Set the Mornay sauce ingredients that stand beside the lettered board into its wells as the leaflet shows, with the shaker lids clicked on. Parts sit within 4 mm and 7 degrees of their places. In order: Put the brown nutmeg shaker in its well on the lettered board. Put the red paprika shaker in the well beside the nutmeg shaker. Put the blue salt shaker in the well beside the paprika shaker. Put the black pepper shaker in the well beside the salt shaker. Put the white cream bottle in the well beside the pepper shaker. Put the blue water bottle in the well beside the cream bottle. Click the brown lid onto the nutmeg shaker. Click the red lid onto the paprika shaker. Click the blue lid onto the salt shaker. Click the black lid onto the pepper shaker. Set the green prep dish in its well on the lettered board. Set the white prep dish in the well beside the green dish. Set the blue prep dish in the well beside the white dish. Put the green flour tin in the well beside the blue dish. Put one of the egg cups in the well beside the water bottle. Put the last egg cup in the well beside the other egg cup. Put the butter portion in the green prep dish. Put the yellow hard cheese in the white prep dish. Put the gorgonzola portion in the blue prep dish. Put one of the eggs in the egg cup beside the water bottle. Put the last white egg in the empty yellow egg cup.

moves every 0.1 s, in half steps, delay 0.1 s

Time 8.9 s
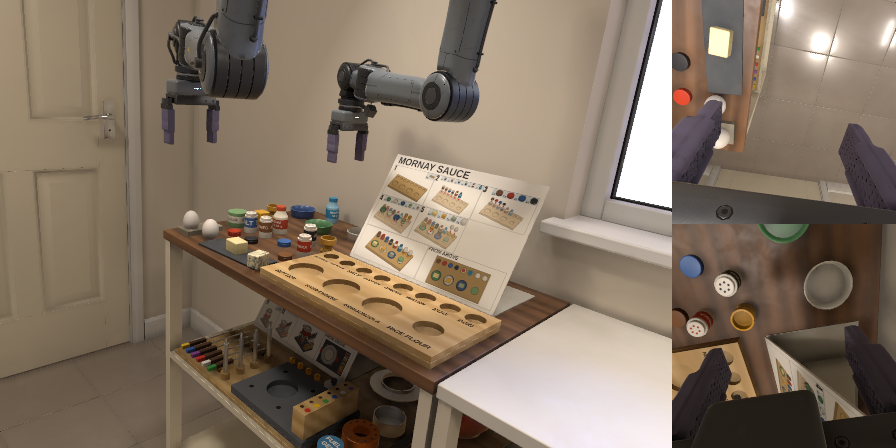C516 R512554599500600500572500569094e558505521 L423542540500600500428500431094e461499458

hold
R502498500504500500500
R504494498510500503500
R506486496516500507500
R504478492522498509500
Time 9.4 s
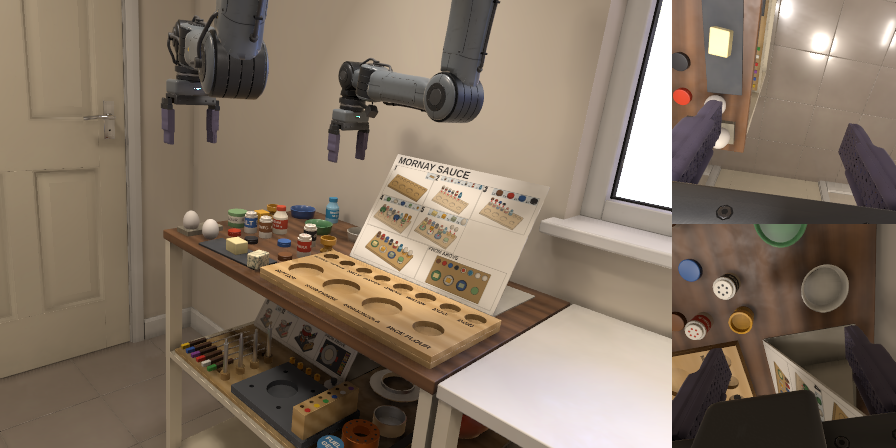C516 R513553598498600507572497569094e562505518 L423542540500600500428500431094e461499459

R501470486527498511500
R499460480529496514500
R493450472529494518500
R488444465529494522500
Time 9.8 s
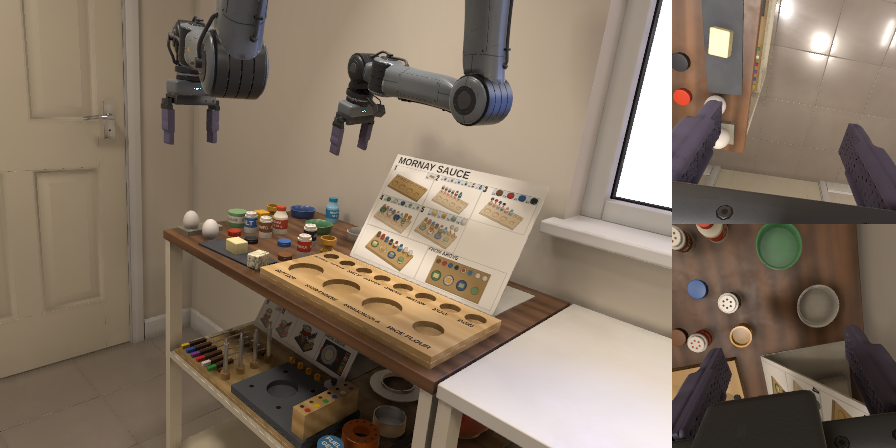C516 R512544594487595528571489570094e575504508 L423542540500600500428500431094e461499459

R484436459527494523500
R480428453523492525500
R480432453519492525500
R484444459513494521500
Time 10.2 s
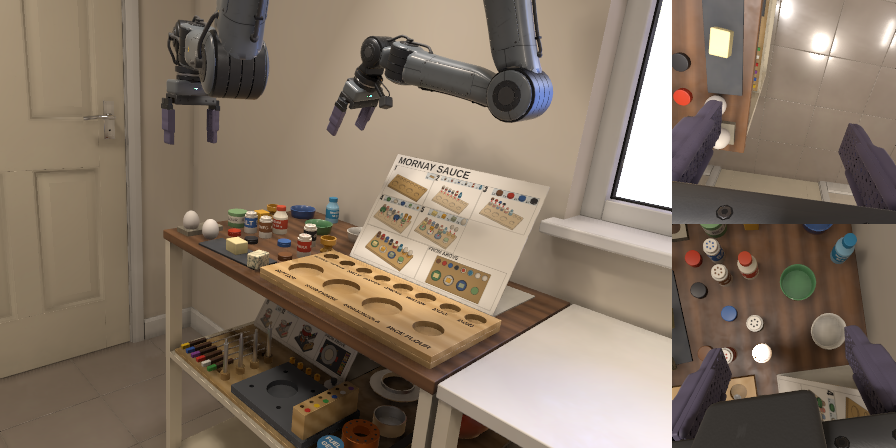C516 R508529584468584543569489572094e589499497 L423542540500600500428500431094e461499459

R487456471509496514500
R491470480505496510500
R497484490504498506500
hold
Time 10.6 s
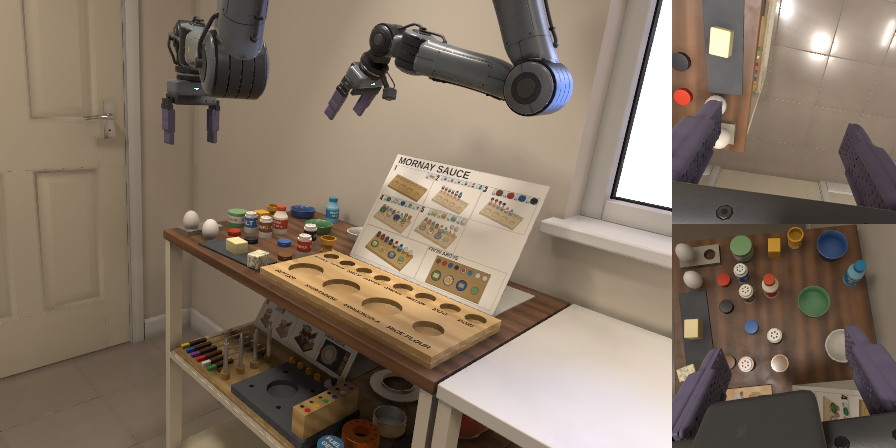C516 R506522579460579546568492573094e592496491 L423542540500600500428500431094e461499459

hold
R500500500
hold
R500500500
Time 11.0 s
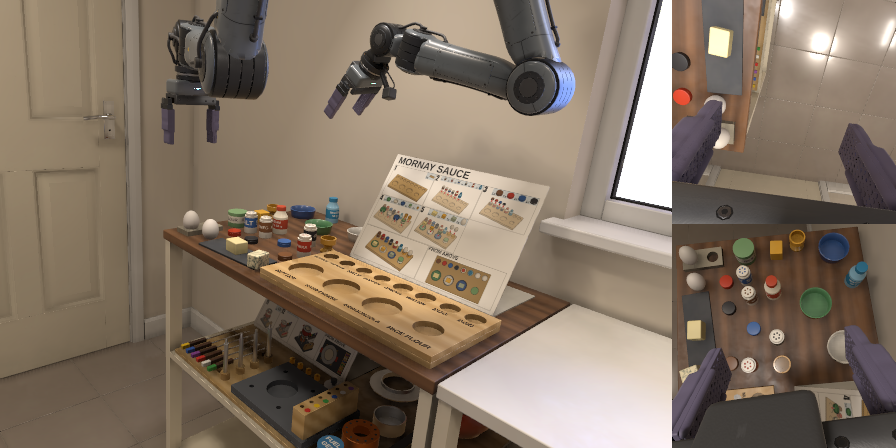C516 R507521579460579547568491573094e592496492 L423542540500600500428500431094e461499458

L494500500500502502500
L486500499502502506500
L478500499503504510500
L472500499505508514500
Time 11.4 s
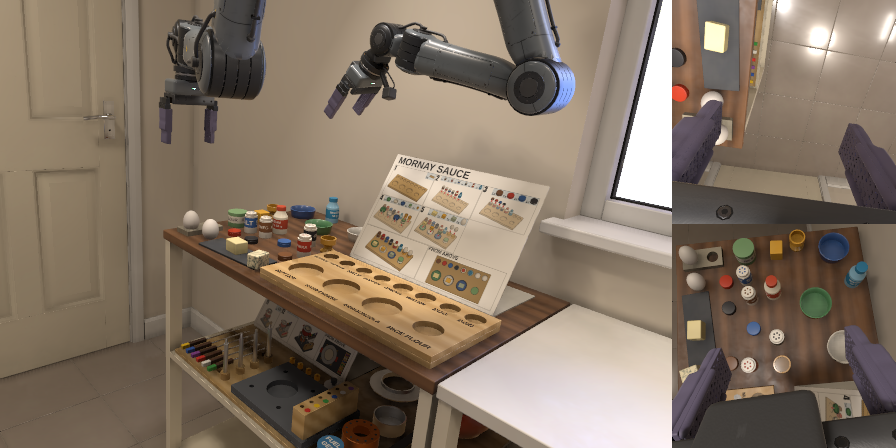C516 R506521579460579547568491573094e592496492 L420542540495600501427498432094e459499457

L464498498505510518500
L460498498505510520500
L454496500507514524500
L452496498507518526500
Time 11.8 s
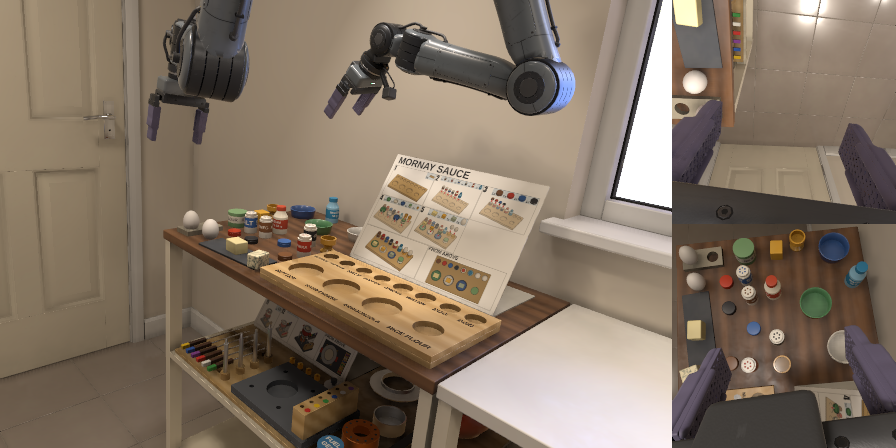C516 R506521579460579547568491573094e592496492 L412542540480598507422488439094e452499451

L450496493507520528500
L452496494506524530500
L454498492506528530500
L459500488506530530500e449486441
